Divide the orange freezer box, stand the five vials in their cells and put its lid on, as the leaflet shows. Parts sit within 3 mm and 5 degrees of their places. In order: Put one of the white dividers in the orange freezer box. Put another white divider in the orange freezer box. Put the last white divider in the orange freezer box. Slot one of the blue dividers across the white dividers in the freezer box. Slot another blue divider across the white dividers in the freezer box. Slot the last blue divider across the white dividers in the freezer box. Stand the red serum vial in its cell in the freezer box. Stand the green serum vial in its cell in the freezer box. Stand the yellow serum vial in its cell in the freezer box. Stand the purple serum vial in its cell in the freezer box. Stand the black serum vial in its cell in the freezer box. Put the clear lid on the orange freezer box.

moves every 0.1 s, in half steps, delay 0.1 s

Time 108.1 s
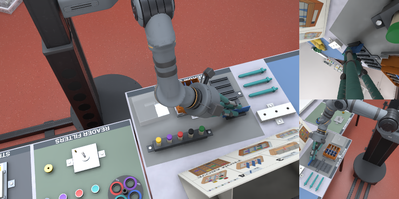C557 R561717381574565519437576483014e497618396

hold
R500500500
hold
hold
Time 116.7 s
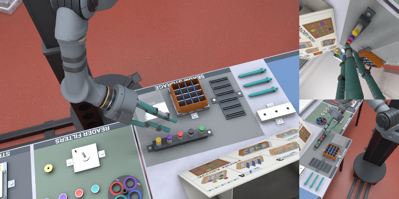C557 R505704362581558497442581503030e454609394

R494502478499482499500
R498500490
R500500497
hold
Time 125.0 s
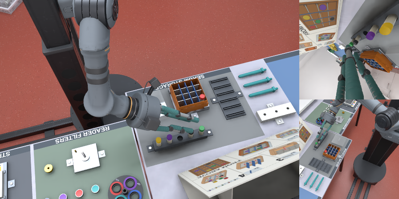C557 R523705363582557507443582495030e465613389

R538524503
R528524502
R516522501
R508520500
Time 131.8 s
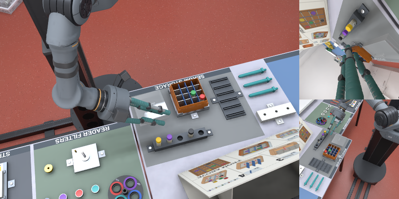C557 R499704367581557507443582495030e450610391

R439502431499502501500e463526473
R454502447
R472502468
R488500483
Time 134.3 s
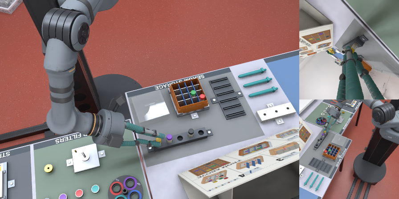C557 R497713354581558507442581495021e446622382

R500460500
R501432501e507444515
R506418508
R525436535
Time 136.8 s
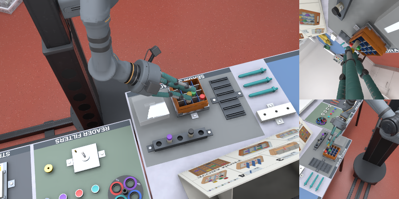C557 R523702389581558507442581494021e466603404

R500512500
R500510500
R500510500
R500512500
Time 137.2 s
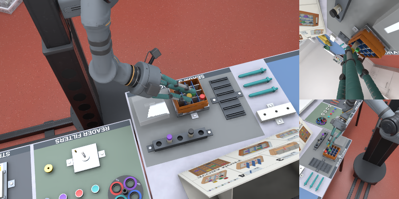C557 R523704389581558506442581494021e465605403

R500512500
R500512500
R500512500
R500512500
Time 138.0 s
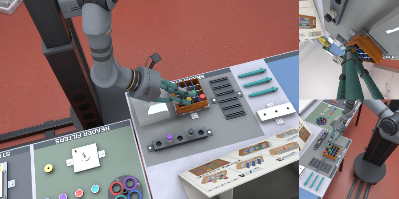C557 R523709389581558506442581494021e465610401

hold
hold
hold
hold
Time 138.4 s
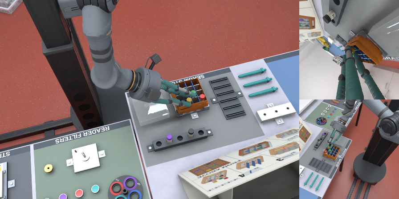C557 R523710389581558507442582494027e465611401

hold
hold
hold
R500496500500500500503
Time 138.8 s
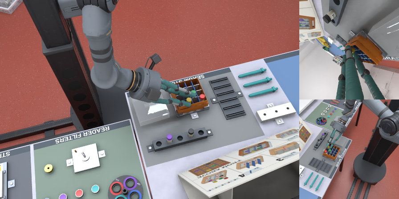C557 R523710389581558507442581494027e465611401

R493480499
R484466493
R468468472
R454478447
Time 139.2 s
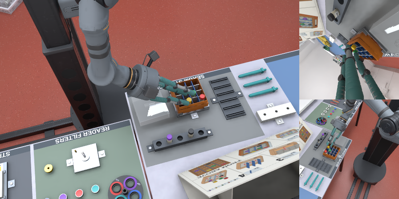C557 R520705388581558506442581494030e464607401

R446492429
R443500423e464522465
R442504425
R442504425
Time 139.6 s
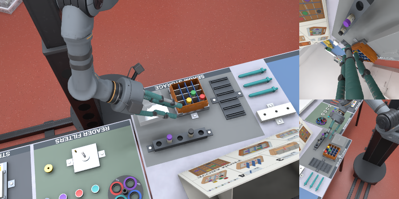C557 R509704373581558507442581494030e457608395

R443504426
R449504432
R464502451
R478500471
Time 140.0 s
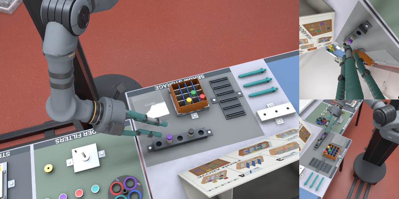C557 R497704358581558507442582494030e448613386

R491500486
hold
hold
hold
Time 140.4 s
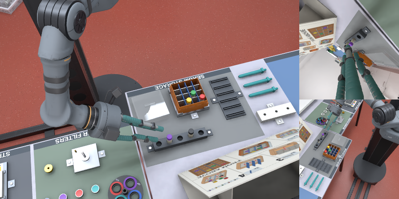C557 R495704355581558507442582494030e446615384

R516506501
R530512504
R540520505
R540522502
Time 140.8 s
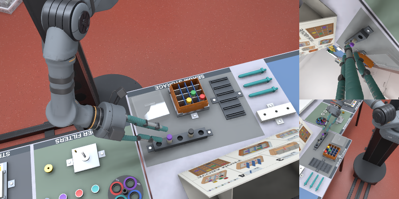C557 R498706356581558507442582494030e448616384

R530522501
R516522501e514522505
R506520500
R504518501
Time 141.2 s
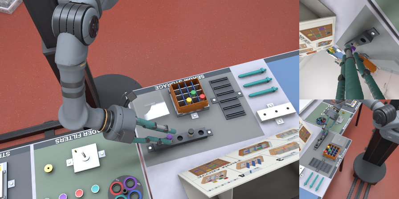C557 R505711356581558507442582494030e453619384

R503512500
hold
hold
R500500500500500500488
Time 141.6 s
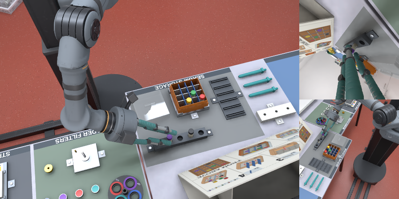C557 R505713356581558507442582494030e453622384

R500500500
hold
hold
hold
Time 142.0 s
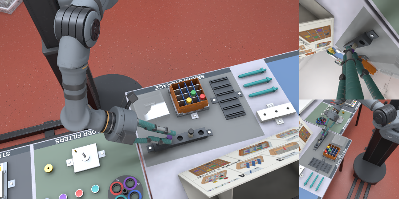C557 R505713356581558507442582494021e453622384

hold
R500482500
R500460500500500500507
R499432501
R502418510
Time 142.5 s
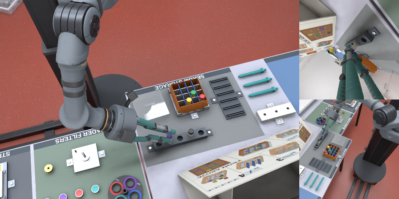C557 R505709356581558506442581494021e453618385

R508436544
R517468580e515456553
R522490601e513470556
R522498607e511472555
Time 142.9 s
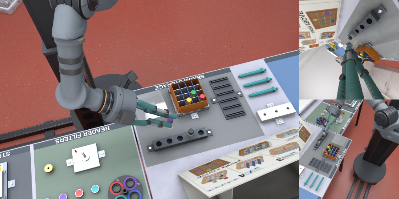C557 R507696365581558506442581494021e455604393

R519502604
R521502603
R519506596
R517510580
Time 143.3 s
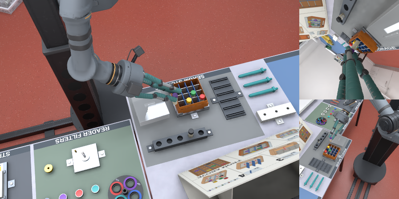C557 R511696387582558505443582494021e457599404

R511518549500498500500
R505524521
R500518506
hold
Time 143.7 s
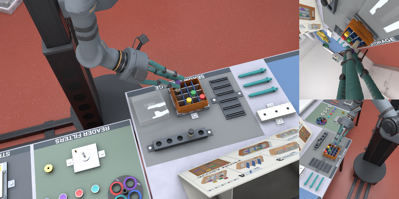C557 R514700399581558506443582494021e457600408

hold
hold
hold
hold
R500502500
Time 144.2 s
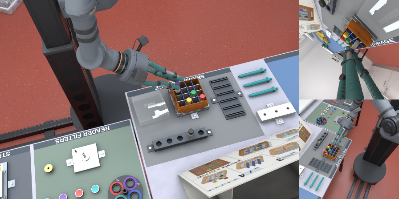C557 R514701399581558506442582494021e457600408

R500506500
R499510499
R499512499
R500512500
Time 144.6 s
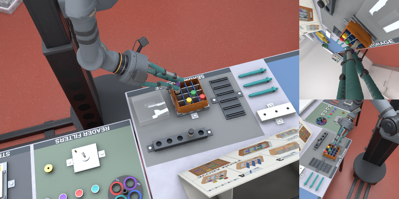C557 R513702399581558506443582494021e457602407

R501510499
R500510500
R500512500
R500512500
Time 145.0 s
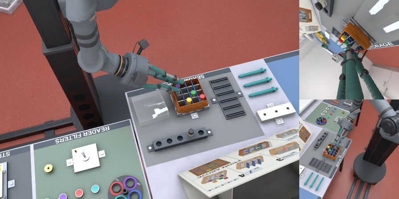C557 R514705399581558506443582494021e457604406

R500512500
R500512500
R500512500
R500510500
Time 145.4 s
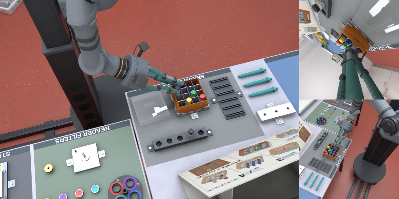C557 R514707399581558506443582494021e456606406

R500510500
R500512500
R500512500
R500510500500500500510e500512506
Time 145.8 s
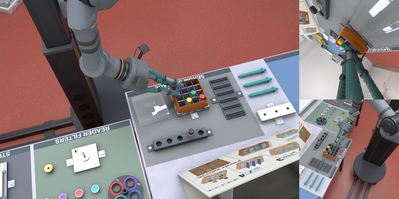C557 R514710399581558506443582494021e456609405

R500506500500500500506
hold
hold
R500500500
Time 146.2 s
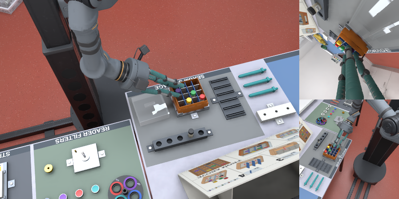C557 R514711399581558506443582494027e456610405

hold
hold
hold
R493478496500500500503
R488456486
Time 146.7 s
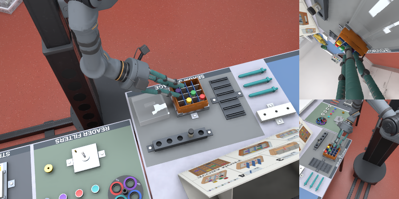C557 R514711399581558506443582494027e456610405

R490462452
R497482417
R500496395503500500500
R503502390
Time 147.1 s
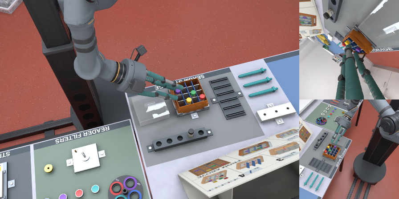C557 R512704389581558506442581494030e457605402

R502504391
R502504400e506538459
R503504422
R502502452499502499500
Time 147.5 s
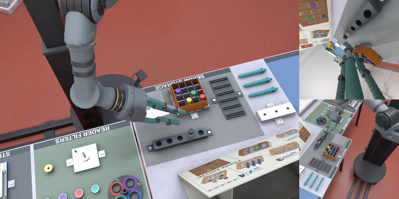C557 R512704367581558508442581495030e459611391

R501500476
hold
hold
hold
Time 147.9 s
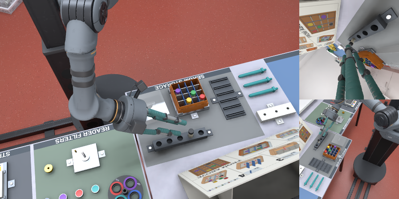C557 R513704360581558507443582495030e459613388

R516506501
R531512502
R540518505500500500500
R538522503
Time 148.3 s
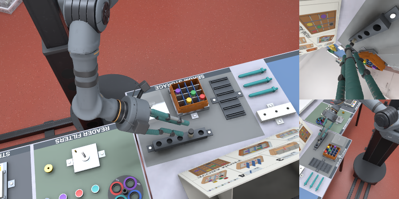C557 R516706360582557507443582495030e461614388

R528522502
R517522502
R507520501
R504516498
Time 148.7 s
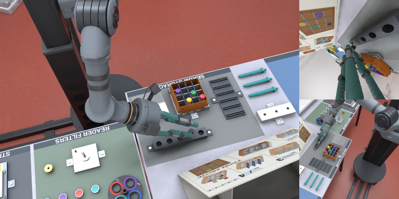C557 R522710361582557507443582495030e465618387

R501510499
R500504500
hold
R499500501500500500488
